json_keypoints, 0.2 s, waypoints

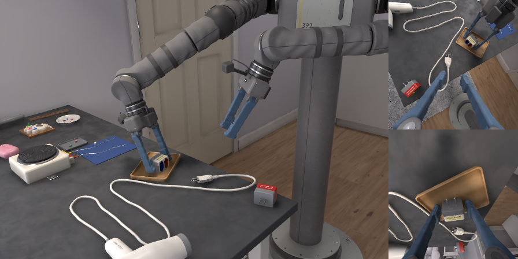R 622 -399 28, 6 35 -93, -99 14 -1, 65. L 589 -181 154, 19 -42 -89, -85 -52 7, 38. Camera 1461 107 545, -84 -38 -39, -39 92 -5
{"right": {"points": [615.5, -441.4, 139.6, 664.4, -404.8, 27.8, 579.9, -392.9, 27.3]}, "left": {"points": [566.8, -130.6, 260.3, 564.4, -196.4, 155.8, 614.1, -166.1, 151.9]}}

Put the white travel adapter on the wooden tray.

{"right": {"points": [615.3, -443.7, 146.5, 664.4, -407.0, 34.9, 579.9, -395.2, 34.2]}}
